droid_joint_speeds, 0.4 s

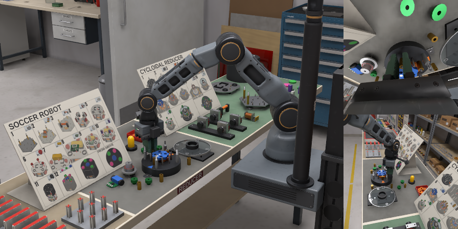R joints -31 35 94 0 51 52, 484 250 66, -1 -1 -100, -37 -93 1, 12. Torso joints 490. Base. Camera -544 1677 899, 51 -78 -37, -84 -54 -2

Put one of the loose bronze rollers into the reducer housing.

[0.00, 0.02, 0.00, 0.00, -0.02, 0.02, 0.81, 0.000, 0.000, 0.000, 0.000]
